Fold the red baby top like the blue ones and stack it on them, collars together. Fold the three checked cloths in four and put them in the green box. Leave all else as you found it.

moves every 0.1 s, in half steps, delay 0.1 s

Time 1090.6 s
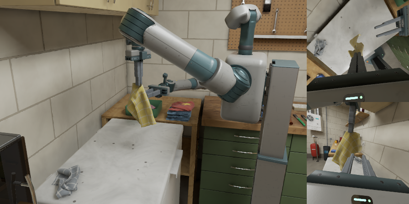C518 R488600593444500417417500556032e597603695 L483577561501600500570500572002e488504476

hold
hold
hold
hold
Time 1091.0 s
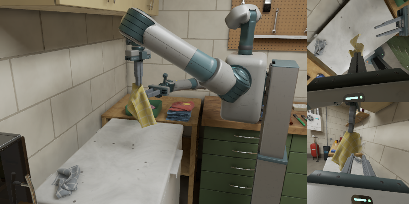C518 R488600593444500417417500556032e597603695 L483577560501600500570500572002e488504476

hold
hold
hold
hold
hold
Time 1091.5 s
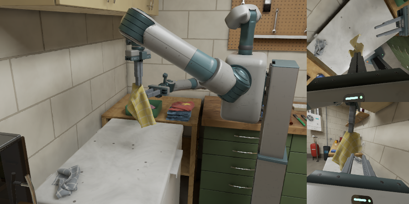C518 R488600593444500417417500556032e597603695 L483577560501600500570500572002e488504476

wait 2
R495498493
R488498486
R478500477
R471502472
